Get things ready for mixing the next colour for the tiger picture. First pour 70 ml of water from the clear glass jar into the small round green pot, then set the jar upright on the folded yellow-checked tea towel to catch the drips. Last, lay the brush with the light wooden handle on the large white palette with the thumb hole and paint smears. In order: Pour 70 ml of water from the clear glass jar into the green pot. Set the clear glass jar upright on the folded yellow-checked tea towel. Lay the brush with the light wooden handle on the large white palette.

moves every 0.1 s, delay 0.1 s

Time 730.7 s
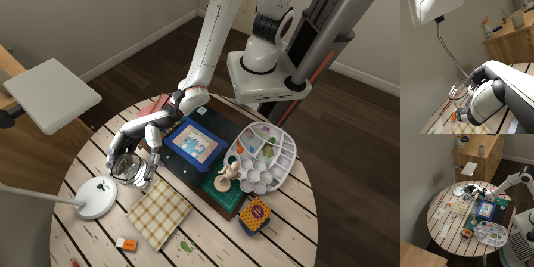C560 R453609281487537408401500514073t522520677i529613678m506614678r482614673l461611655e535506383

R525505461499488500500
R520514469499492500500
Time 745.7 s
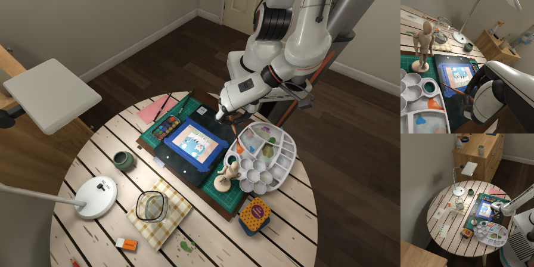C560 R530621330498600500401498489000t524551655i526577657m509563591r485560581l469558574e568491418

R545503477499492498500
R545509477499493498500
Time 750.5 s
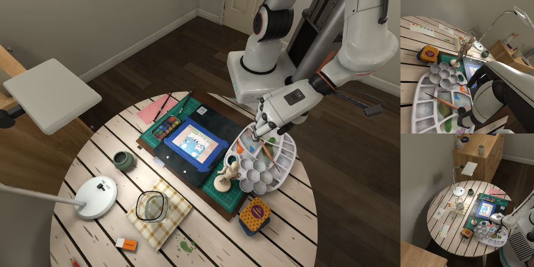C560 R558618317500600499404500472046t521521673i521614676m509562605r486557594l470555585e571491411

R498495502t501483502i500518501
Rt500482501i500519501
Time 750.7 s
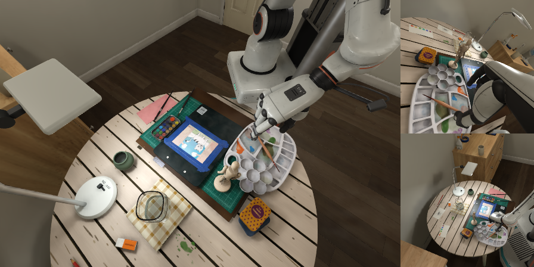C560 R557615318500600500404500472061t523511676i522624678m509562605r486557594l470555585e570491414

Rt501481500i500516500
Rt499483498i500514498
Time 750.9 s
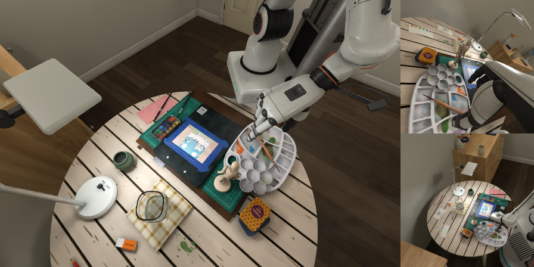C560 R557615318500600500404500472080t523498677i521637678m509562605r486557594l470555585e570491414

hold
hold
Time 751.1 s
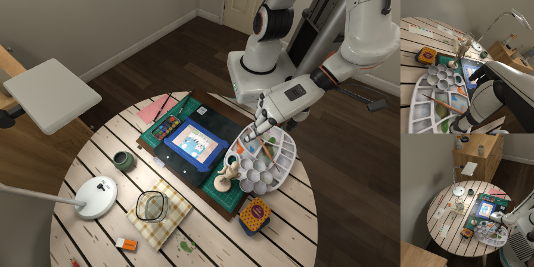C560 R557615318500600500404500472096t522487676i521646677m509562605r486557594l470555585e570491414

hold
hold
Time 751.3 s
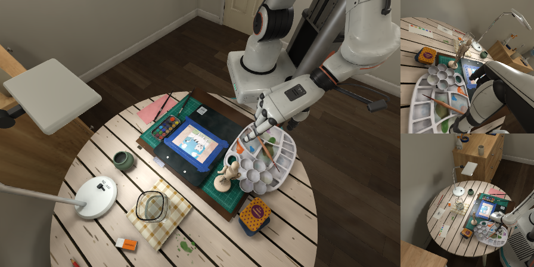C560 R557615318500600500404500472099t522485675i521648676m509562605r486557594l470555585e570491414

hold
hold
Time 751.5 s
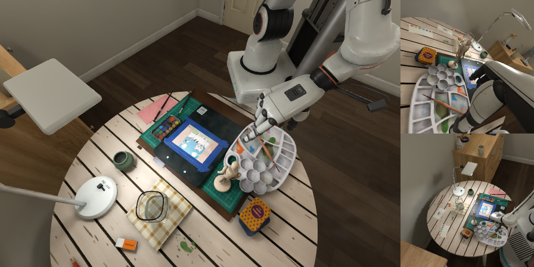C560 R557615318500600500404500472099t522484675i521648676m509562605r486557594l470555585e570491414

hold
hold
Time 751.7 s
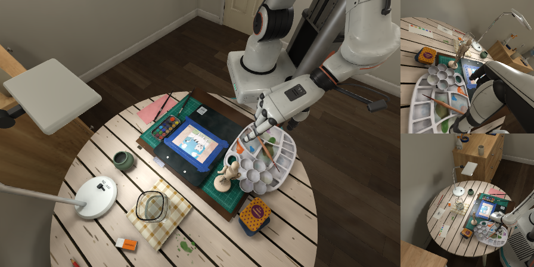C560 R557615318500600500404500472099t522484675i521648676m509562605r486557594l470555585e570491414

R500499501
hold
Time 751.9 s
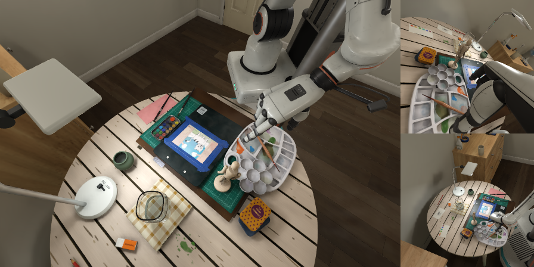C560 R557615318500600500404500472099t522484675i521648676m509562605r486557594l470555585e570491414

hold
hold
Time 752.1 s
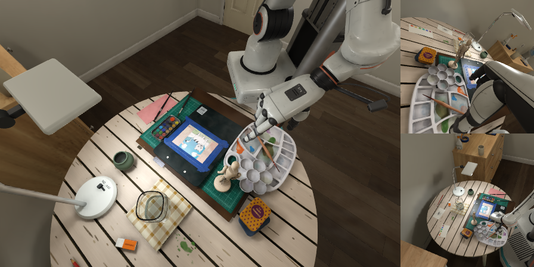C560 R557615318500600500404500472099t522484675i521648676m509562605r486557594l470555585e570491414

hold
hold
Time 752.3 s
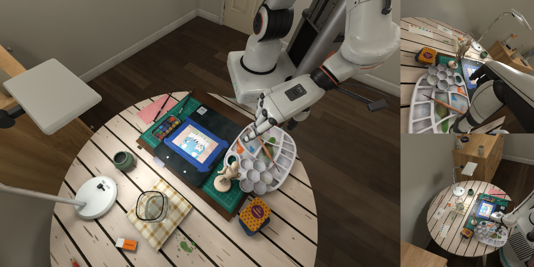C560 R557615318500600500404500472099t522484675i521648676m509562605r486557594l470555585e570491414

hold
hold
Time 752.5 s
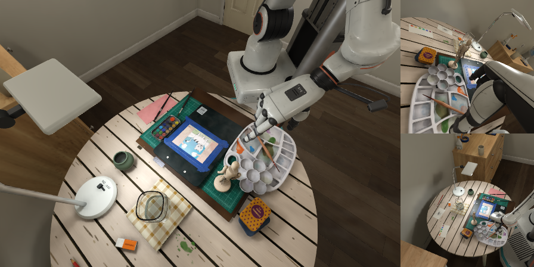C560 R557615318500600500404500472099t522484675i521648676m509562605r486557594l470555585e570491414

done
